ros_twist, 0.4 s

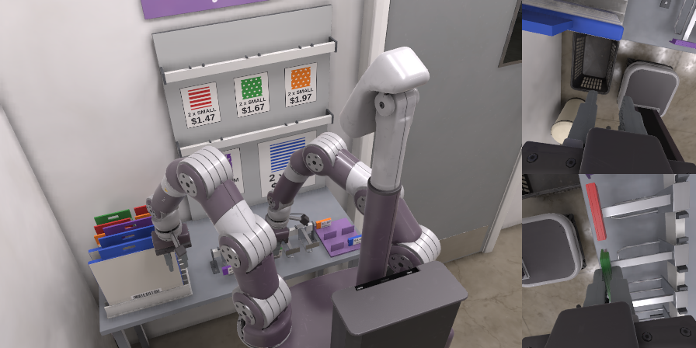R 421 50 120, 3 13 -99, 100 0 3, 9. L 342 356 265, 0 0 -100, 0 -100 0, 30. Base. Camera -511 324 1184, 77 -21 -61, -30 -95 -6

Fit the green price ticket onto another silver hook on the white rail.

right_twist: {linear: {x: -0.001, y: 0.014, z: -0.011}, angular: {x: -0.08, y: -0.01, z: 0.00}}
right_gripper: {position: 0.007}
left_twist: {linear: {x: 0.000, y: 0.000, z: 0.000}, angular: {x: 0.00, y: 0.00, z: 0.00}}
left_gripper: {position: 0.030}
cmd_vel: {linear: {x: 0.000, y: 0.000}, angular: {z: 0.000}}
